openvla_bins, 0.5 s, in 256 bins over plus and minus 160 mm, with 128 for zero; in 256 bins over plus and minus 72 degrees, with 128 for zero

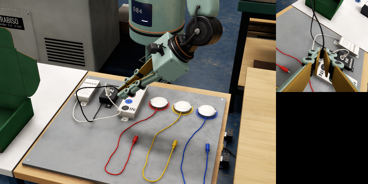R -43 -4 1227, -69 50 53, -5 -75 65, 11. Base. Camera 853, -1 -81 -59

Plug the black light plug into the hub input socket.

141 141 171 111 129 171 0 128 128 128
